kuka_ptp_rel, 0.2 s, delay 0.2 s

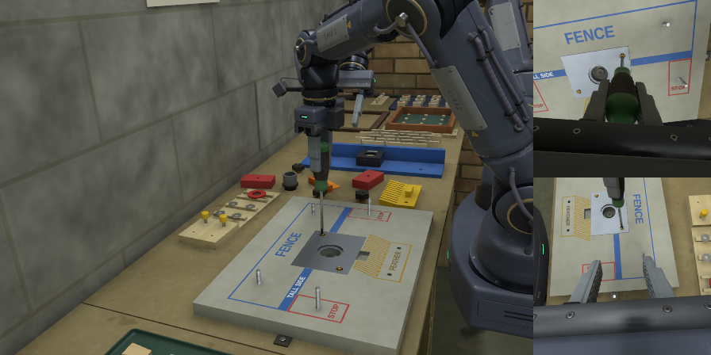R joints 3 16 12 101 22 62 88, 430 -76 232, 0 67 -74, 100 0 -1, 48. L joints 0 26 33 98 -33 74 -149, 428 94 187, 1 0 -100, -24 -97 -1, 29. Torso joints 521. Base. Camera 140 957 503, 40 -85 -35, -91 -41 -6

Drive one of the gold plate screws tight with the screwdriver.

L: PTP_REL {A1 -3.45, A2 -0.58, A3 -4.61, A4 -0.12, A5 1.82, A6 -0.81, A7 23.03}
L: GRIP(0.5)
